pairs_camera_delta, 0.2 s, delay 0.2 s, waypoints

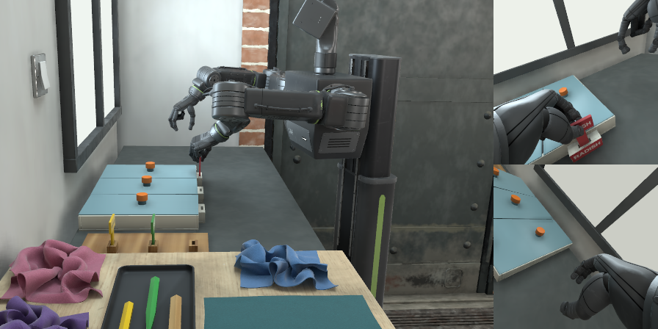R -227 -133 1901, -3 97 24, -93 6 -36, 39, tips 13 13 104, 20 65 105, 6 66 105, -9 34 55, -18 33 50. L -152 -22 1736, -13 77 63, 99 9 9, 0, tips 10 -33 104, 18 -45 105, 3 -45 105, -9 -36 47, -18 -35 43. Base. Camera 501, 3 -97 -25

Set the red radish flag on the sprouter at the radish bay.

R: position x=+0 y=+0 z=+0 grip=-1 thumb thumb_x=+0 thumb_y=+0 thumb_z=+0 ring ring_x=+0 ring_y=+0 ring_z=+0 little little_x=+0 little_y=+0 little_z=+0 | L: position x=-1 y=+10 z=+3 rotation rx=+0.0 ry=+0.8 rz=+0.0 thumb thumb_x=+0 thumb_y=-21 thumb_z=-10 index index_x=-1 index_y=+11 index_z=-5 middle middle_x=+1 middle_y=+11 middle_z=-6 ring ring_x=+1 ring_y=+1 ring_z=+1 little little_x=+1 little_y=+1 little_z=+1 | base forward=+0 left=+1 turn_left=+0.0
